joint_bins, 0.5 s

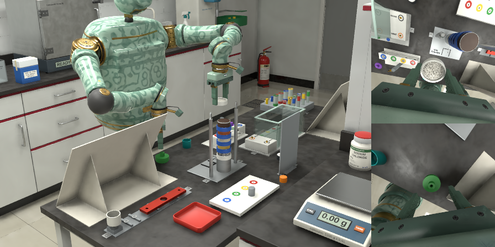R joints 73 29 -100 123 92 -102 83, 316 -86 88, 1 -1 -100, 72 -70 1, 75. L joints 103 23 -97 91 129 -104 100, 496 86 266, 0 1 -100, 1 -100 -1, 56. Torso joints 340. Base. Camera 1543 -1234 794, -64 68 -35, 73 68 -3

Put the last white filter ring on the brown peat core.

128 128 128 128 128 128 128 174 116 58 135 11 128 119 86 99 128 128 128 128
